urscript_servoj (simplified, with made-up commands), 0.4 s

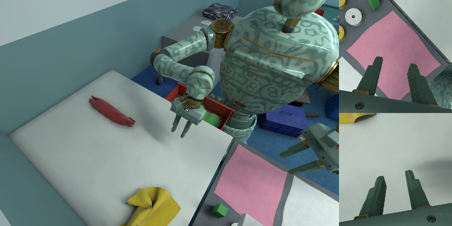R joints 88 33 -65 112 97 -123 108, 584 -133 901, 46 1 -89, 4 -100 1, 31. L joints 118 60 -83 121 123 -93 38, 511 199 982, 31 -28 -91, -79 -60 -8, 40. Torso joints 191. Base. Camera 854 4 1405, -50 -34 -79, -61 79 4
right: servoj([1.5414, 0.5788, -1.1429, 1.9481, 1.6993, -2.1467, 1.8803])
right: rq_move(183)
left: servoj([2.0527, 1.0398, -1.4547, 2.1127, 2.1547, -1.6304, 0.6551])
left: rq_move(162)
set_torso([0.191])
set_base([0.000, 0.000, 0.0000])

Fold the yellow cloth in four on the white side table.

right: servoj([1.5200, 0.5078, -1.1430, 1.8570, 1.5853, -2.1054, 1.8315])
left: servoj([2.0489, 1.0396, -1.4558, 2.1119, 2.1515, -1.6276, 0.6530])
set_base([0.000, 0.000, 0.0002])
